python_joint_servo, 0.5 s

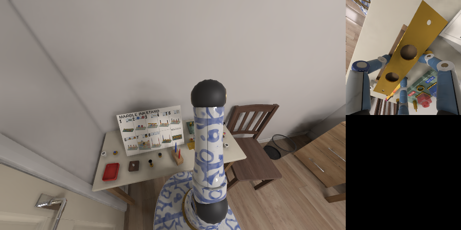R joints 2 30 -29 124 29 31 -56, 401 -169 899, 3 0 -100, 100 5 3, 66, tips 0 -39 147, 36 22 147, -36 22 147. Torso joints 571. Base. Camera 19 132 1598, 69 -16 -70, -23 -97 0
arm.servo_j([0.043, 0.526, -0.498, 2.159, 0.511, 0.548, -0.976])
arm.gripper.move(0.066)
arm.move_thumb(0.000, -0.039, 0.147)
arm.move_index(0.036, 0.022, 0.147)
arm.move_middle(-0.036, 0.022, 0.147)
torso.move(0.571)
base.move(0.000, 0.000, 0.000)

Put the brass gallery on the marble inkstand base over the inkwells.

arm.servo_j([-0.054, 0.577, -0.565, 1.971, 0.473, 0.707, -0.834])
arm.gripper.move(0.051)
arm.move_thumb(0.000, -0.033, 0.145)
arm.move_index(0.034, 0.017, 0.146)
arm.move_middle(-0.033, 0.016, 0.146)
